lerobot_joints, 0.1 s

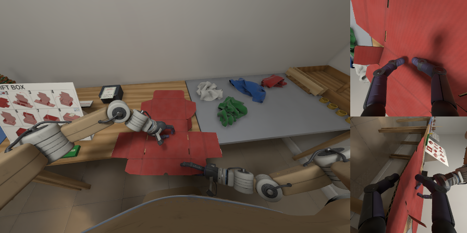R joints 34 49 -115 109 33 3 32, 248 -74 806, 41 86 -30, 13 27 95, 35, tips 0 -29 146, 0 22 147. L joints 61 13 -76 82 -57 -23 68, 418 -20 824, 18 -51 -84, -26 80 -54, 14, tips 0 15 145, 0 -16 146. Torso joints 509. Base. Head -7 51. Camera 94 -11 1373, 63 -8 -77, -12 -99 0
{"right_j1.pos": 34.2, "right_j2.pos": 48.6, "right_j3.pos": -114.8, "right_j4.pos": 109.4, "right_j5.pos": 33.4, "right_j6.pos": 3.2, "right_j7.pos": 32.0, "right_grip.pos": 28, "right_thumb_x.pos": 0.0, "right_thumb_y.pos": -29.3, "right_thumb_z.pos": 145.9, "right_index_x.pos": 0.0, "right_index_y.pos": 22.0, "right_index_z.pos": 146.8, "left_j1.pos": 60.6, "left_j2.pos": 13.0, "left_j3.pos": -75.6, "left_j4.pos": 82.0, "left_j5.pos": -56.6, "left_j6.pos": -22.7, "left_j7.pos": 67.9, "left_grip.pos": 11, "left_thumb_x.pos": 0.0, "left_thumb_y.pos": 15.0, "left_thumb_z.pos": 145.2, "left_index_x.pos": 0.0, "left_index_y.pos": -16.0, "left_index_z.pos": 146.5, "t1.pos": 508.5, "forward.pos": 0.0, "left.pos": 0.0, "turn_left.pos": 0.0, "pan.pos": -7.1, "tilt.pos": 50.7}

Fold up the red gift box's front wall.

{"right_j1.pos": 34.9, "right_j2.pos": 48.7, "right_j3.pos": -114.8, "right_j4.pos": 109.2, "right_j5.pos": 32.6, "right_j6.pos": 3.7, "right_j7.pos": 32.5, "right_grip.pos": 24, "right_thumb_x.pos": 0.0, "right_thumb_y.pos": -29.3, "right_thumb_z.pos": 145.8, "right_index_x.pos": 0.0, "right_index_y.pos": 17.0, "right_index_z.pos": 146.8, "left_j1.pos": 60.1, "left_j2.pos": 12.9, "left_j3.pos": -76.0, "left_j4.pos": 81.5, "left_j5.pos": -56.1, "left_j6.pos": -22.7, "left_j7.pos": 67.3, "left_grip.pos": 22, "left_thumb_x.pos": 0.0, "left_thumb_y.pos": 27.6, "left_thumb_z.pos": 148.9, "left_index_x.pos": 0.0, "left_index_y.pos": -16.3, "left_index_z.pos": 146.8, "t1.pos": 508.3, "forward.pos": 0.0, "left.pos": 0.1, "turn_left.pos": 0.0, "pan.pos": -7.1, "tilt.pos": 50.7}
